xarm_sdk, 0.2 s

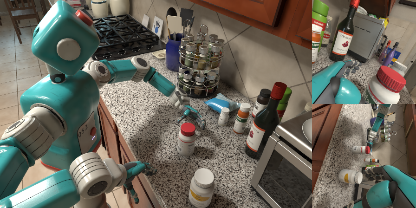R 308 -131 202, 48 3 -88, 2 100 4, 62, tips 10 -5 82, 13 67 83, 3 67 83, -8 68 80, -18 64 70. L 360 227 95, 3 -98 -20, -100 -3 -4, 63, tips 10 16 77, 14 -77 77, 2 -78 78, -8 -78 76, -18 -76 62. Camera 434 -414 674, -25 76 -61, 95 31 0
right.set_servo_cartesian([307.7, -131.0, 201.6, 177.1, 28.3, 177.6])
right.set_gripper_position(828)
right.move_thumb(10.0, -4.9, 82.2)
right.move_index(13.5, 66.9, 82.6)
right.move_middle(3.2, 66.7, 82.6)
right.move_ring(-8.0, 67.5, 80.2)
right.move_little(-18.0, 64.4, 69.8)
left.set_servo_cartesian([359.6, 227.4, 95.4, -168.5, -77.9, -99.8])
left.set_gripper_position(850)
left.move_thumb(9.8, 15.9, 77.1)
left.move_index(14.2, -77.1, 77.2)
left.move_middle(2.3, -78.0, 77.9)
left.move_ring(-8.3, -78.2, 75.6)
left.move_little(-18.2, -75.6, 62.4)

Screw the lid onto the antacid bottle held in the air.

right.set_servo_cartesian([307.5, -130.4, 201.7, 177.2, 28.3, 177.6])
right.move_thumb(10.0, -4.9, 82.3)
right.move_middle(3.2, 66.6, 82.6)
right.move_ring(-8.5, 68.3, 80.1)
right.move_little(-18.1, 65.5, 68.9)
left.set_servo_cartesian([358.7, 255.1, 129.6, -168.3, -78.0, -100.0])
left.move_thumb(9.8, 16.0, 77.1)
left.move_index(14.2, -77.2, 77.1)
left.move_ring(-8.2, -77.9, 75.4)
left.move_little(-18.6, -75.6, 62.2)
